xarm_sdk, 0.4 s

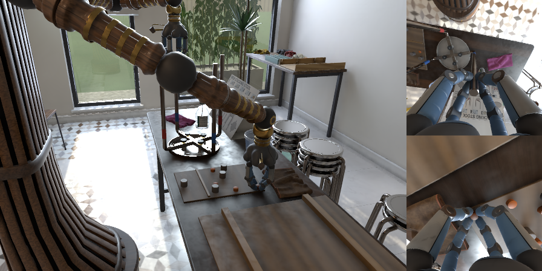R 785 -275 27, 1 0 -100, -34 94 0, 17, tips 0 -18 179, 18 0 179, -1 19 179, -18 0 179. L 571 314 423, 0 0 -100, -82 57 0, 14, tips 0 16 179, 17 0 179, 1 -17 180, -17 0 179. Base. Camera 301 -1199 685, 24 88 -40, 96 -26 1
right.set_servo_cartesian([784.9, -275.0, 26.7, 179.9, 0.3, -159.9])
right.set_gripper_position(73)
right.move_thumb(0.0, -17.8, 179.1)
right.move_index(18.2, 0.0, 179.0)
right.move_middle(-0.8, 18.6, 179.4)
right.move_ring(-18.5, 0.0, 179.4)
left.set_servo_cartesian([570.9, 314.0, 423.5, 179.8, -0.1, -125.0])
left.set_gripper_position(60)
left.move_thumb(0.0, 16.3, 178.8)
left.move_index(17.2, 0.4, 178.7)
left.move_middle(0.6, -17.2, 179.7)
left.move_ring(-16.5, 0.0, 179.3)
base.move(0.0, 0.0, 0.0)

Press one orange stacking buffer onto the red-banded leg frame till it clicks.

right.set_servo_cartesian([784.1, -275.4, 24.9, 180.0, 0.1, -159.9])
right.set_gripper_position(2)
right.move_thumb(0.0, -10.8, 175.1)
right.move_index(8.2, 0.0, 173.0)
right.move_middle(0.8, 7.7, 172.9)
right.move_ring(-8.7, -0.1, 173.2)
left.set_servo_cartesian([571.0, 314.0, 423.5, 179.8, -0.1, -125.0])
left.set_gripper_position(0)
left.move_thumb(-2.0, 3.8, 171.9)
left.move_index(4.0, 0.2, 171.6)
left.move_middle(-1.4, 0.8, 169.7)
left.move_ring(0.4, 0.9, 170.4)
base.move(-0.1, 0.0, 0.0)
